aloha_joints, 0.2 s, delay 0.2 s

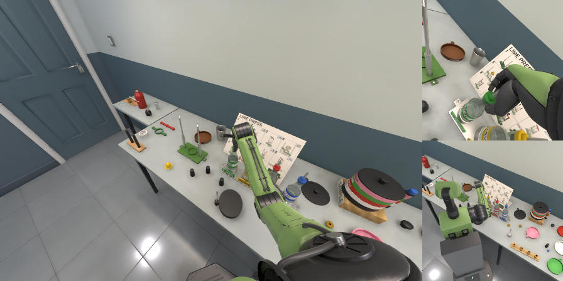R joints 28 18 94 -89 26, 603 -314 226, 0 0 -100, 87 -50 0, 30, tips 14 23 124, 23 69 125, 5 68 125, -10 43 55. Torso joints 883. Base. Camera 129 -25 783, 69 -22 -69, -30 -95 0
[0.495, 0.306, 1.638, -1.559, 0.458, 0.32, 0.014, 0.023, 0.124, 0.023, 0.069, 0.125, 0.005, 0.068, 0.125, -0.010, 0.043, 0.055, 0.883, 0.000, 0.000, 0.000]

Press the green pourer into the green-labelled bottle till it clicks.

[0.521, 0.309, 1.653, -1.602, 0.458, 0.35, 0.015, 0.023, 0.124, 0.023, 0.071, 0.125, 0.006, 0.071, 0.125, -0.010, 0.042, 0.061, 0.883, 0.000, 0.000, 0.000]
